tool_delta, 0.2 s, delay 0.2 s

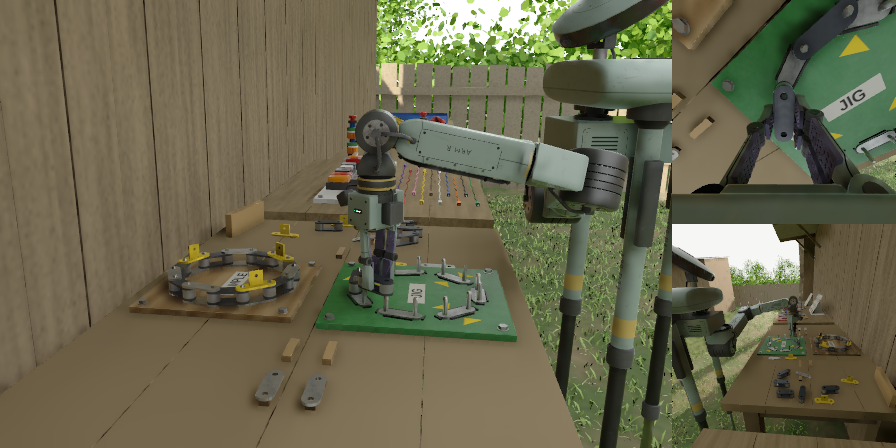R 67 341 970, 0 100 0, 74 0 68, 23. Base. Camera 412, 0 25 97, 100 0 0

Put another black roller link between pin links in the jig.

R500500520500500500492 B500500500
